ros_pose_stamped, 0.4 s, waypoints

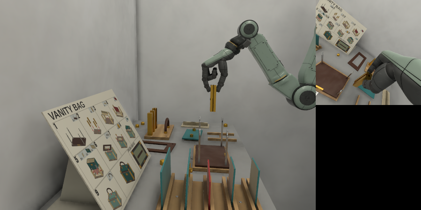R 431 288 259, 1 0 -100, 82 58 1, 7, tips 19 36 148, 21 72 150, 8 54 75, -13 51 67. Base. Camera -140 1135 373, 72 -67 -18, -68 -73 -1
pose: {position: {x: 0.4309, y: 0.2883, z: 0.2587}, orientation: {x: 0.459, y: 0.888, z: 0.004, w: 0.005}}
gripper: {position: 0.0075}
thumb: {thumb_x: 0.0191, thumb_y: 0.0363, thumb_z: 0.1482}
index: {index_x: 0.0212, index_y: 0.0717, index_z: 0.1498}
middle: {middle_x: 0.0082, middle_y: 0.0540, middle_z: 0.0755}
ring: {ring_x: -0.0135, ring_y: 0.0510, ring_z: 0.0674}
base: {forward: 0.0000, left: 0.0000, turn_left: 0.000}

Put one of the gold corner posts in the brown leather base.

pose: {position: {x: 0.3796, y: 0.2953, z: 0.2525}, orientation: {x: 0.457, y: 0.889, z: 0.000, w: 0.001}}
gripper: {position: 0.0000}
thumb: {thumb_x: 0.0205, thumb_y: 0.0518, thumb_z: 0.1436}
index: {index_x: 0.0233, index_y: 0.0569, index_z: 0.1449}
middle: {middle_x: 0.0082, middle_y: 0.0540, middle_z: 0.0753}
ring: {ring_x: -0.0135, ring_y: 0.0510, ring_z: 0.0673}
base: {forward: -0.0003, left: 0.0000, turn_left: 0.000}
